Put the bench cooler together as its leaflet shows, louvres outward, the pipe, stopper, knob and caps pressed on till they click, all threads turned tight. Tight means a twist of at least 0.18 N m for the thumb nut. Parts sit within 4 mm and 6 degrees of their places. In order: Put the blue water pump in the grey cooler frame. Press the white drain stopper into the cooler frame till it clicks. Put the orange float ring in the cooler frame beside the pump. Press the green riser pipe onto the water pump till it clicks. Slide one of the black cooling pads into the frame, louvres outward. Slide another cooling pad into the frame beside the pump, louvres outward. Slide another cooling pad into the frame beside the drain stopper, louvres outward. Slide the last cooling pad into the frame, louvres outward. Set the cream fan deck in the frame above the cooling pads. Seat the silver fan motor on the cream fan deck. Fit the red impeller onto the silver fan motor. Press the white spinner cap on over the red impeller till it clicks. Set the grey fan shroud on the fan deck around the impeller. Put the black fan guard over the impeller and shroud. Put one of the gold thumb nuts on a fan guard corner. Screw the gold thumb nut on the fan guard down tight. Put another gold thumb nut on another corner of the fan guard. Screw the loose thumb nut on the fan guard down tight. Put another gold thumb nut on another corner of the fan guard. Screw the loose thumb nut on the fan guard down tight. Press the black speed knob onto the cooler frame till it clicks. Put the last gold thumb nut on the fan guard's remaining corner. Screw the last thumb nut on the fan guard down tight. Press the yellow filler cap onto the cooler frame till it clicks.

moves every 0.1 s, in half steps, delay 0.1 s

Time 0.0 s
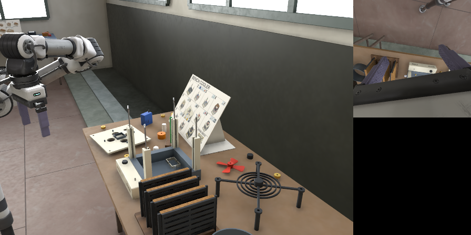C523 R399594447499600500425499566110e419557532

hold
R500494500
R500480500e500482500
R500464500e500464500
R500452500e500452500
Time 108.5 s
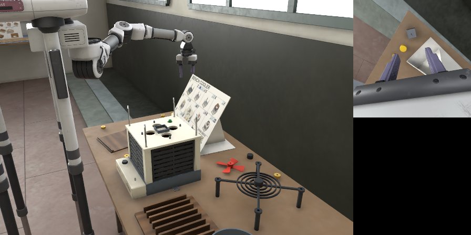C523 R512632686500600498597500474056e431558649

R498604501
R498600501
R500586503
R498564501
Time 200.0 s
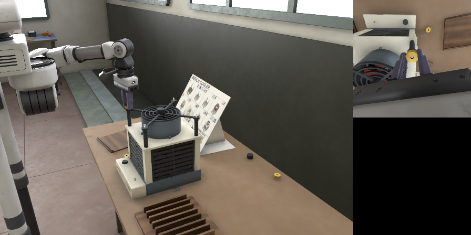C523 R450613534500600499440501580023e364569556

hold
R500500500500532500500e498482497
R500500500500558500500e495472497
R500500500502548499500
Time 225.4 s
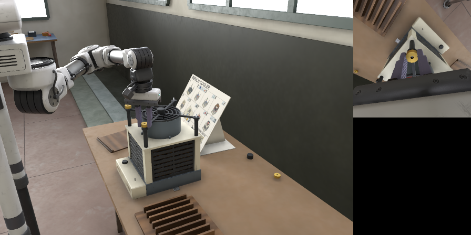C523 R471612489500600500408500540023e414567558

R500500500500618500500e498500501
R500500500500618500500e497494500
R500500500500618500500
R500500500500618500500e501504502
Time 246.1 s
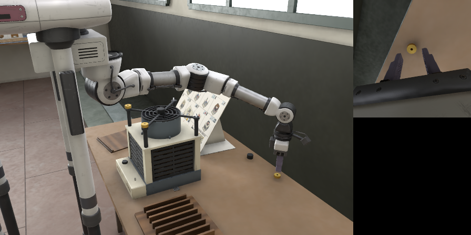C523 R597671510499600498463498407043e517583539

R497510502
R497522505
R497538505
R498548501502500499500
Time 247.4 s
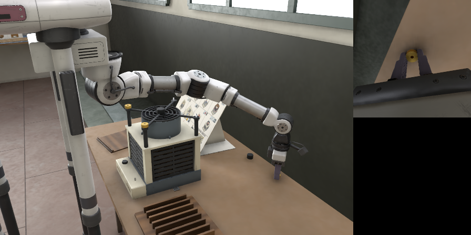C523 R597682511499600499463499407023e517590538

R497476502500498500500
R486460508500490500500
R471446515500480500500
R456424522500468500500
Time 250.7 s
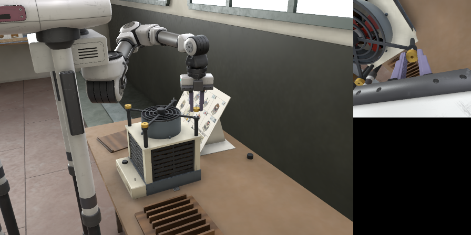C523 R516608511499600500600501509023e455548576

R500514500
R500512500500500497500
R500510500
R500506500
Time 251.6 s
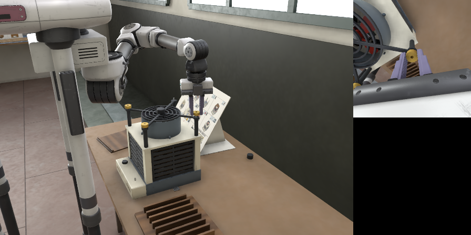C523 R516611511500600500600500509023e455549577

R500504500500590500500e510542510
R500504500498614501500
R500504500498618501500
R500504500500620500500
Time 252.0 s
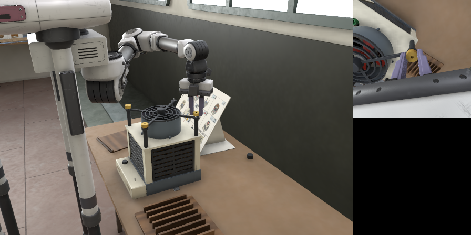C523 R516611511500600499586500450023e457558579

R500504500500620500500e515550506
R500504500500620500500
R500504500500620500500
R500504500500620500500e503506500
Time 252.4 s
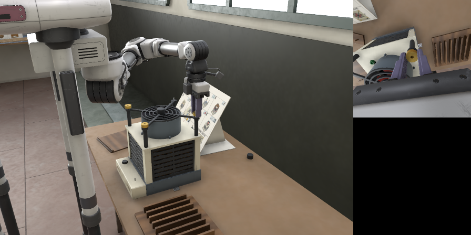C523 R516611511500600499520499402023e459567580

R500504500500620500500
R500502500500618500500e497486500
R500502500500618500500e500496500
R500502500500620500500e500502500
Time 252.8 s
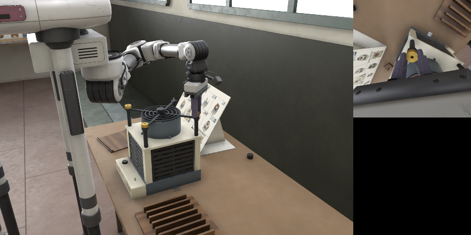C523 R516611511500600499441499419023e459565579

R500502500500620500500e500498500
R500502500500618500500
R500502500500618500500e500500500
R500502500500618500500e500498500
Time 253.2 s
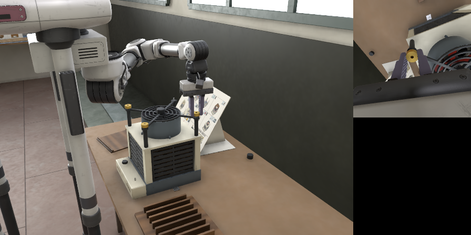C523 R516611511500600499401500490023e459566579

R500502500500618500500
R500502500500618500500e500498500
R500502500500618500500e500496500
R500502500500618500500e500502500
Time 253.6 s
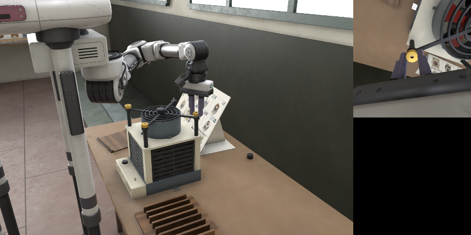C523 R516611511500600499426500567023e459565579

R500502500500620500500e498498501
R500502500500620500500
R500502500500618500500
R500502500500618500500
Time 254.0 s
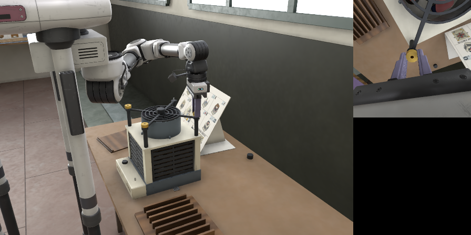C523 R516612511500600500501500600023e460568580

R500502500500610500512
R500502500500576500500
R500502500500536500500
hold
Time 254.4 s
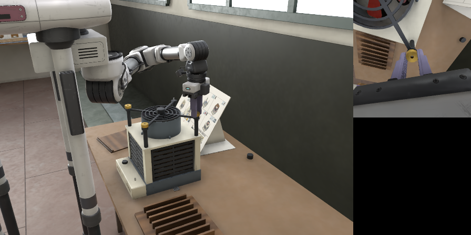C523 R516612511500600500561500579030e461573580

hold
hold
hold
hold
R500500500500454500500
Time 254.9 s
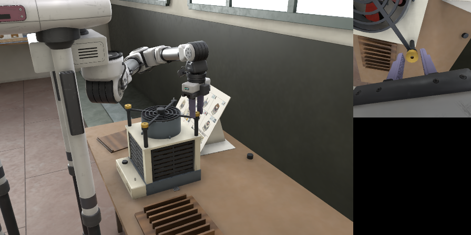C523 R516612511500600500562500578035e461574580

R500500500500406500500
R500500500500382500500
R500500500500382500500e486454498
R500500500500382500500
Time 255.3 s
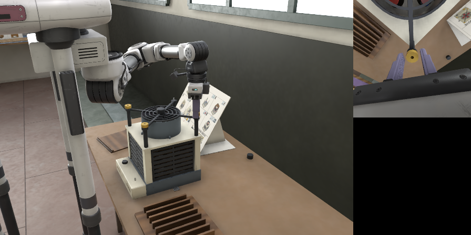C523 R516612511500600500494500600035e459566579

R500500500500382500500
R500500500500382500500
R500500500500382500500
R500498500499380498500
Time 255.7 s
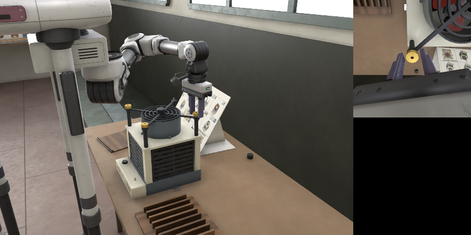C523 R516612511499600500422499562035e457557578

R500498500499380498500
R500500500500382500500
R500500500500382500500
R500500500500382500500e495480497
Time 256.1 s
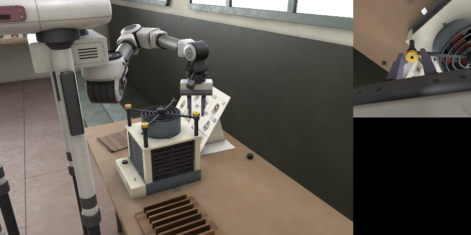C523 R516612511499600500401499483035e454548576

R500500500500382500500e496488498
R500500500500382500500e501508504
R500500500500380500500e497498500
R499500498500382500500e501508504
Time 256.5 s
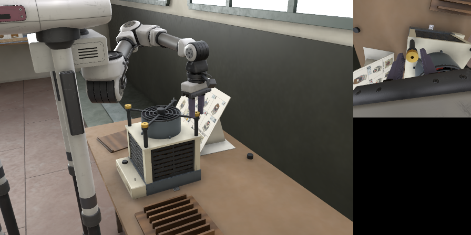C523 R516612510499600499447499415035e454547576

R500500500500382500500e499494498
R500500500500382500500e501506502
R500500500502380499500e499494498
R500500500502380499500e500500500
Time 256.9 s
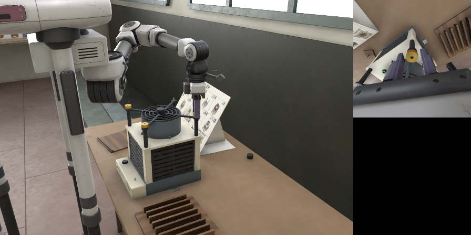C523 R516612510499600499528500404035e454547576

R500500500500382500500e498492497
R500500500500382500500e501506502
R500500500500382500500e500498500
R499500498500382500500e501504502
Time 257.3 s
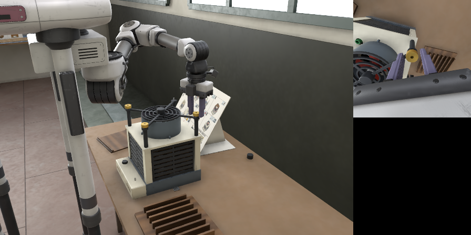C523 R516612510499600499590500457035e454547576

R499500498500388500479e500498500
R500500500500424500500
R501500502500472500500
R500500500500536500500
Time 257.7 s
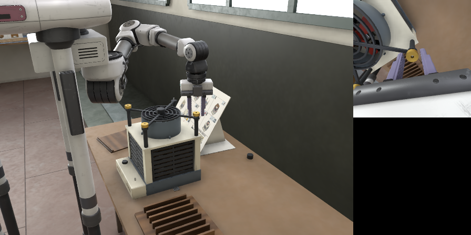C523 R516612510499600499600501509035e454546576

R500500500500588500500
R500500500500614500500e514552514
R500500500500620500500
R500500500500620500500
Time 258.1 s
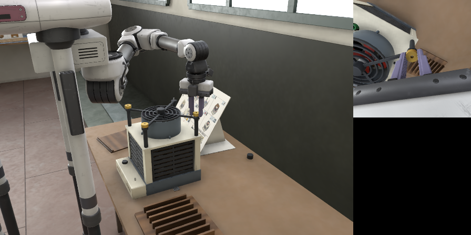C523 R516612510499600500582500442023e456555578

R500500500500618500500
R500500500500618500500e513548507
R500500500500618500500
R500500500500620500500
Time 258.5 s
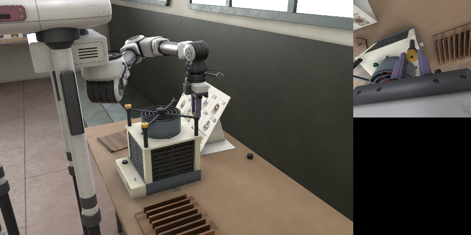C523 R516612511500600500512500401023e458564579

R502500499500620500500e503506500
R502500499500618500500
R502500499500618500500e500494500
R502500499500618500500e500494500
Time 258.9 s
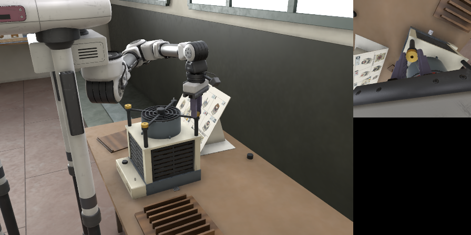C523 R516612511500600500434500425023e459566580

R500500497500618500500
R500500497500620500500e500494500
R500500497500620500500
R500500497500618500500e504506499
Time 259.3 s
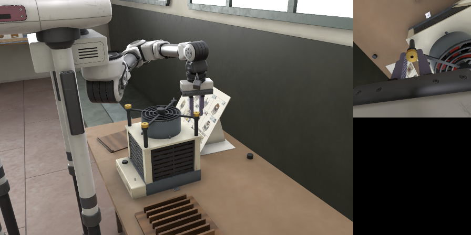C523 R516612511500600500400500500023e459566580

R500500497500618500500e500496500
R499500498500620500500
R499500498500620500500e500494500
R499500498501620502500e500492500
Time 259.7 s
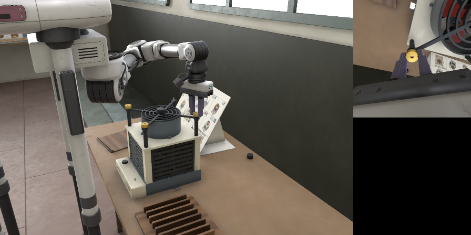C523 R516612511500600500433500574023e459567580

R499500498501618502500
R499500498501618502500e500494500
R499500498501618502500e501494502
R499500498501620502500
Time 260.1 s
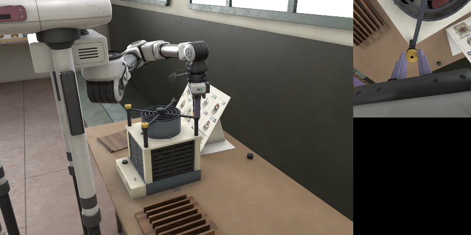C523 R516612511500600500511500599023e459566579

R497500500501612502512
R497500500500576500500
R497500500500534500500
R500500500500510500500
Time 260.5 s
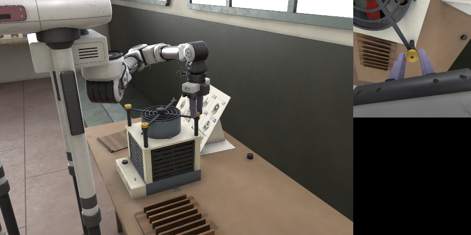C523 R516612511500600499561500579035e460571580

hold
hold
hold
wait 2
R500500500500452500500
